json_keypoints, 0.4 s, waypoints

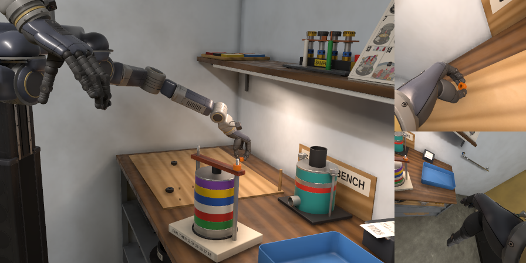R 340 -429 475, 0 0 -100, 100 0 0, 96, tips 15 -12 123, 21 106 124, 4 106 125, -13 107 122, -28 104 102. L 564 592 71, 0 1 -100, -74 -67 0, 14, tips 15 -33 124, 24 -61 125, 6 -63 125, -10 -41 57, -22 -42 51. Base. Camera 683 -1071 589, -18 95 -24, 98 19 2
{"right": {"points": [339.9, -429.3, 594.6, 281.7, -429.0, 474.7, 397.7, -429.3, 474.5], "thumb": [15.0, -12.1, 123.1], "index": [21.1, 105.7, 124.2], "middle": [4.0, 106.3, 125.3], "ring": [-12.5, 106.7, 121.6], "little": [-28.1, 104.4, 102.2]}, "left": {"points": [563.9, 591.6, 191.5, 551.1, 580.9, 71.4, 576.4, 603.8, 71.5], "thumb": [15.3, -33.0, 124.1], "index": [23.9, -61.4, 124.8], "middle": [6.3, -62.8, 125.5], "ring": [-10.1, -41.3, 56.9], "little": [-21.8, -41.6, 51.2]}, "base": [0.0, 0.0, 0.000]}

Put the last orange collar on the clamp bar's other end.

{"right": {"points": [339.9, -429.6, 594.4, 281.7, -429.4, 474.5, 397.7, -429.6, 474.3], "thumb": [14.9, -12.0, 123.1]}, "left": {"points": [548.2, 500.5, 233.7, 539.8, 494.8, 113.7, 556.5, 505.8, 113.7], "thumb": [16.3, -46.1, 120.1], "index": [22.9, -56.9, 123.8], "middle": [6.3, -55.8, 122.5], "ring": [-10.2, -43.0, 55.7], "little": [-21.4, -41.5, 51.1]}}
